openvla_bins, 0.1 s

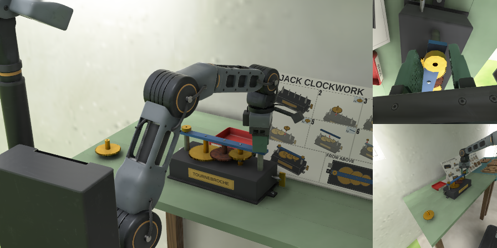R 203 54 1697, 4 91 41, -22 41 -89, 38. Base. Camera 893, -3 -91 -41

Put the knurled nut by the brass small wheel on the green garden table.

128 128 128 130 162 144 0 128 128 128
